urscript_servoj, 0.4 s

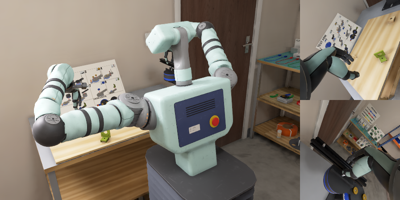R joints 138 51 -127 75 -116 119 -93, 588 -287 247, 8 -1 -100, -5 -100 1, 15, tips 13 25 104, 20 53 105, 5 53 105. L joints 117 134 -85 135 136 -78 24, 341 360 229, 0 0 -100, -91 42 0, 32, tips 12 -17 105, 20 -62 106, 6 -62 105. Torso joints 193. Base. Camera -696 574 692, 80 -44 -41, -50 -86 -5
servoj([2.4126, 0.8942, -2.2125, 1.3117, -2.0190, 2.0723, -1.6211]) # right
rq_move(206) # right
set_thumb([0.013, 0.025, 0.104]) # right
set_index([0.020, 0.053, 0.105]) # right
set_middle([0.005, 0.053, 0.105]) # right
servoj([2.0487, 2.3392, -1.4769, 2.3562, 2.3747, -1.3527, 0.4211]) # left
rq_move(152) # left
set_thumb([0.012, -0.017, 0.105]) # left
set_index([0.020, -0.062, 0.106]) # left
set_middle([0.006, -0.062, 0.105]) # left
set_torso([0.193])
set_base([0.000, 0.000, 0.0000])

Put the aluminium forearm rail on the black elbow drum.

servoj([2.3972, 0.9008, -2.2050, 1.3319, -2.0218, 2.0567, -1.5909]) # right
rq_move(253) # right
set_thumb([0.014, 0.036, 0.101]) # right
set_index([0.019, 0.047, 0.103]) # right
set_middle([0.005, 0.048, 0.103]) # right
rq_move(151) # left
set_thumb([0.012, -0.016, 0.105]) # left
set_middle([0.005, -0.062, 0.105]) # left
